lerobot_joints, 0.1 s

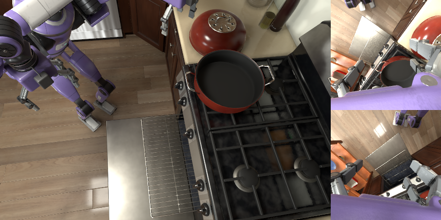R joints 166 95 -87 112 -51 114 -118, 427 -243 1187, 1 1 -100, 6 100 1, 122. L joints 159 80 -87 87 -62 114 -135, 558 239 1206, 2 0 -100, -1 100 0, 125. Torso joints 308. Camera 886 -315 1800, -21 36 -91, 80 60 5
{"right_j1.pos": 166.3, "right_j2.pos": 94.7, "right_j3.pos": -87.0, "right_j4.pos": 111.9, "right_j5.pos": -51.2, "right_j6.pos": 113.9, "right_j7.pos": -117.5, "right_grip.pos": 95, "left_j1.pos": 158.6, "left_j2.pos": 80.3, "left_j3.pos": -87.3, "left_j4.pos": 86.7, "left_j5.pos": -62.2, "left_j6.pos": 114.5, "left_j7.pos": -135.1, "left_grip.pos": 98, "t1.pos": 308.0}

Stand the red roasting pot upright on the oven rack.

{"right_j1.pos": 159.0, "right_j2.pos": 90.7, "right_j3.pos": -80.5, "right_j4.pos": 109.8, "right_j5.pos": -53.8, "right_j6.pos": 110.3, "right_j7.pos": -105.3, "right_grip.pos": 64, "left_j1.pos": 157.8, "left_j2.pos": 81.9, "left_j3.pos": -87.5, "left_j4.pos": 87.4, "left_j5.pos": -65.4, "left_j6.pos": 111.8, "left_j7.pos": -135.9, "left_grip.pos": 67, "t1.pos": 307.9}
